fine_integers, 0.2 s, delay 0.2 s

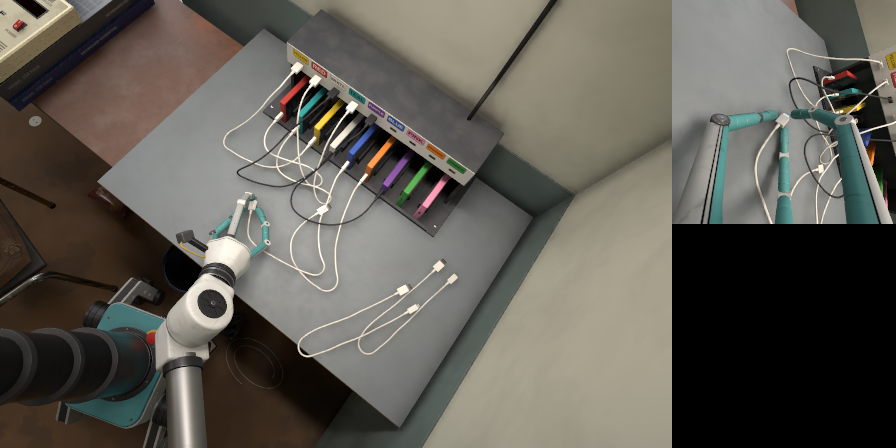R 426 -259 18, 82 14 -56, 42 -81 41, 24, tips 0 -18 199, 16 9 199, -16 9 199. Base. Camera 180 -464 841, 32 3 -95, 33 -94 8
42591,-25873,1823,24809,8895,13825,2375,0,-1788,19937,1598,935,19915,-1590,934,19916,0,0,0

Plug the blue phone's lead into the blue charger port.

42403,-25371,1601,24815,8900,13822,1136,0,-1227,19731,863,514,19710,-858,518,19712,8,6,-1
